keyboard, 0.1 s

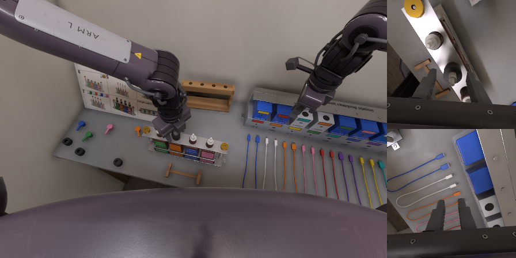R 327 452 313, 0 100 0, 54 0 84, 22. L -64 527 270, 0 100 0, 73 0 68, 50. Base. Camera 679, 0 88 48, 100 0 0

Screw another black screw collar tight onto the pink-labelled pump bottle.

L> a13 r10 w6 q6
